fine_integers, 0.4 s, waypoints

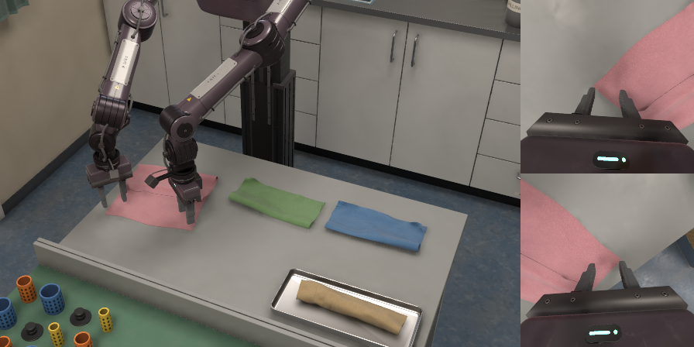R 614 -137 879, 2 -1 -100, 79 -61 2, 44. L 584 72 879, 1 -1 -100, -62 -79 0, 44. Base. Camera 1716 819 2069, -71 -33 -62, -41 91 -1
61424,-13688,87924,28078,13756,191,4375,58447,7222,87944,29655,-10244,256,4438,0,0,0

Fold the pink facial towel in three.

61483,-13967,85311,28122,13766,337,4375,58774,7104,85350,29774,-10136,219,4438,5,10,-3
